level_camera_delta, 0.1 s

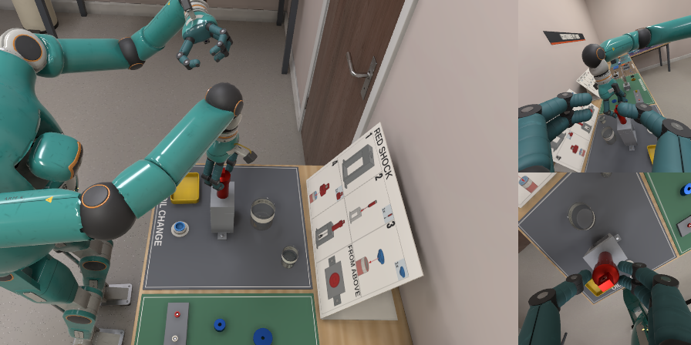R -31 765 591, -1 100 0, -51 0 -86, 37, tips 0 -28 145, 12 27 146, -12 27 146. L -80 576 772, 23 13 -96, -89 43 -15, 31, tips 0 25 130, 12 -24 130, -12 -24 130. Base. Camera 972, 6 78 62, 100 -7 0

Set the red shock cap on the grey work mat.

R501500499499560500501t500500500i500500500m500501500 L500500500500500500501t500500500i500500499m500500499 B500500500
